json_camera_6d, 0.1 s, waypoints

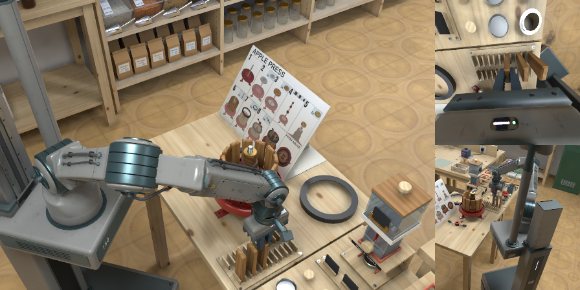R 123 262 1208, 1 72 70, -85 37 -38, 11. Base. Camera 1936, 0 -72 -70
{"arm": {"position": [0.123, 0.262, 1.208], "rotation": [0.531, 0.589, -0.610, -0.848, 0.374, -0.376], "gripper": 0.011}, "base": [0.000, 0.000, 0.000]}

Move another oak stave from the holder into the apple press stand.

{"arm": {"position": [0.123, 0.250, 1.196], "rotation": [0.530, 0.589, -0.610, -0.848, 0.374, -0.375], "gripper": 0.000}, "base": [0.000, 0.000, -0.001]}
